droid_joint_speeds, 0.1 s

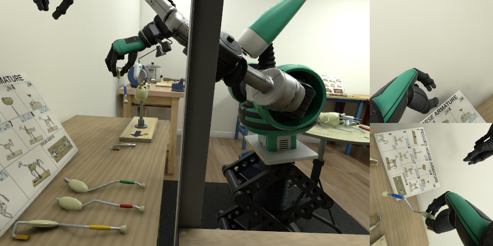R joints 129 6 -92 76 66 -80 36, 606 65 1132, 35 -38 -86, 87 48 14, 7, tips 14 35 124, 24 57 126, 6 58 125, -10 43 56, -22 42 51. L joints 119 26 -58 47 67 -64 11, 748 205 1291, 47 -17 -87, -86 13 -49, 22, tips 15 -28 124, 24 -65 125, 7 -65 125, -10 -40 66, -22 -39 59. Torso joints 189. Base. Camera 410 889 1190, -5 -96 -26, -100 4 7

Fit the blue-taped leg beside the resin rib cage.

[0.01, 0.03, 0.00, 0.03, 0.00, 0.00, 0.01, 1.00, 0.000, 0.000, 0.000, 0.000, 0.000, 0.000, 0.000, 0.000, 0.000, 0.000, 0.000, 0.000, 0.000, 0.000, 0.000, 0.00, 0.00, -0.01, 0.02, -0.01, -0.01, 0.02, 0.77, 0.000, 0.000, 0.000, 0.000, 0.000, 0.000, 0.000, 0.000, 0.000, 0.000, 0.000, 0.000, 0.000, 0.000, 0.000, 0.000, 0.000, 0.000, 0.00]
